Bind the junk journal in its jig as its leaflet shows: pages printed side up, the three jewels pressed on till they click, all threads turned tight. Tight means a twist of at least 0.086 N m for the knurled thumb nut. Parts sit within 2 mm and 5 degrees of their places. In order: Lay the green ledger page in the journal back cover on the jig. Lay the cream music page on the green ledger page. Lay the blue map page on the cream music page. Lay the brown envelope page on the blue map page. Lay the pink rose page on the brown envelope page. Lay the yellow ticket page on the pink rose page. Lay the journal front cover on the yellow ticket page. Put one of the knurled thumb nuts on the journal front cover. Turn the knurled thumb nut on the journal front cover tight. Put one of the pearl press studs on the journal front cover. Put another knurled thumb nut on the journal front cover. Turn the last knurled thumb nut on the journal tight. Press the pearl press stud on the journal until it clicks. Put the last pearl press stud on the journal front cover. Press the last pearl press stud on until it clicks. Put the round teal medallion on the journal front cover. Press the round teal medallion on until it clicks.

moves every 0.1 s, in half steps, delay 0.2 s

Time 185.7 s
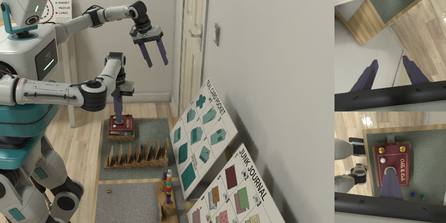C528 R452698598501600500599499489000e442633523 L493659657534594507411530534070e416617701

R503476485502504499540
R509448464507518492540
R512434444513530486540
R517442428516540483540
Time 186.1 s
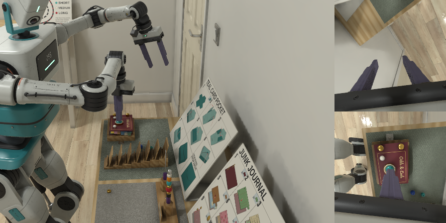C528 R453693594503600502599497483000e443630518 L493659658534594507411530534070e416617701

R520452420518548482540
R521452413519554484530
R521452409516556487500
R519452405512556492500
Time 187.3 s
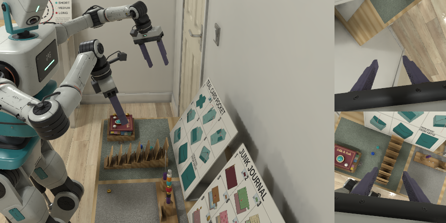C528 R463660535534594508522500402070e422620462 L493659657534594507411530534070e416617701

hold
hold
hold
hold
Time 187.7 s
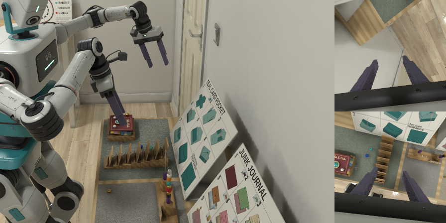C528 R464659533534594506518500402070e421620461 L493659658534594507411530534070e416617701

R500500500
hold
hold
hold
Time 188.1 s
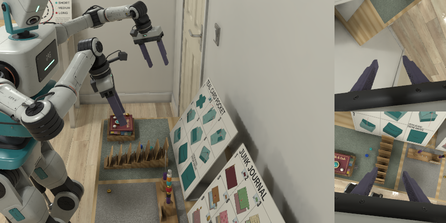C528 R464659533534594506518500402070e421620461 L493659658534594507411530534070e416617701

hold
hold
hold
hold
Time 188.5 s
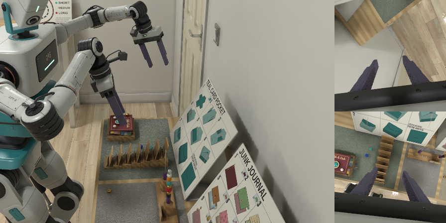C528 R464659533534594506518500402070e421620461 L493659658534594507411530534070e416617701

done
